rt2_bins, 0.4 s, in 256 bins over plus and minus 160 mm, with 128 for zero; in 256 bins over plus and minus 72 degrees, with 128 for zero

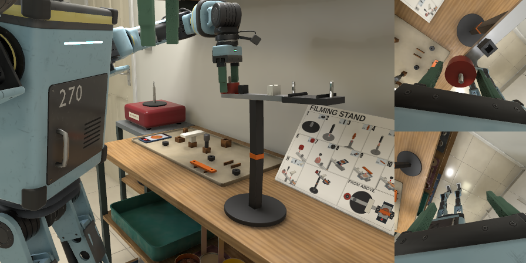R 374 -216 494, 0 0 -100, 0 -100 0, 110. L 424 256 347, 9 -9 -99, -28 -96 6, 74. Base. Camera 556 -756 498, -21 94 -27, 97 22 0

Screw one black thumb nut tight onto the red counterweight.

0 128 128 128 128 128 128 0 120 136 167 129 129 137 84 128 128 128
